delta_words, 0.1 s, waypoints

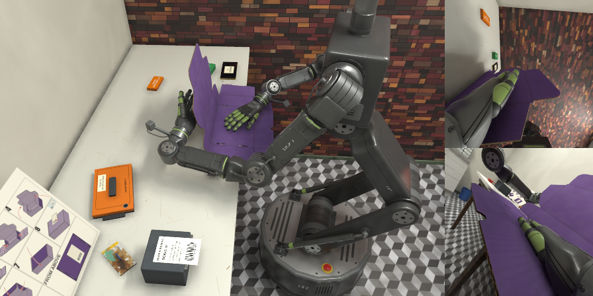R 63 966 1132, -36 86 -37, -57 -51 -64, 29, tips 56 104 74, 27 143 98, 5 153 103, -17 144 98, -40 123 86. L -87 704 1021, 70 -60 38, 24 -30 -92, 30, tips 56 -104 74, 27 -144 96, 5 -154 102, -17 -143 100, -39 -121 86. Base. Camera 1711, -2 68 73, 100 2 0

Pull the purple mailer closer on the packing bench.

R down 10 away 2 tipright 2 close 2t500499500i499499502m500498503r498495506l499496503 L down 2 tipaway 0 close 1t500500500i500500500m499501500r500498498l501503503 B500500500
